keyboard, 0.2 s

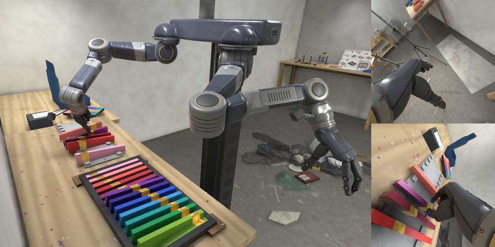R -442 456 1000, 31 92 25, -63 0 78, 8, tips 15 30 124, 15 63 125, 7 44 74, -10 40 66, -21 39 59. L 392 372 535, -6 100 1, -60 -4 80, 96, tips 15 12 123, 21 -106 124, 4 -106 125, -13 -107 122, -28 -104 102. Base. Camera 1371, 1 38 92, 100 -3 0

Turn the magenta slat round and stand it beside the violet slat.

R> f11 x1
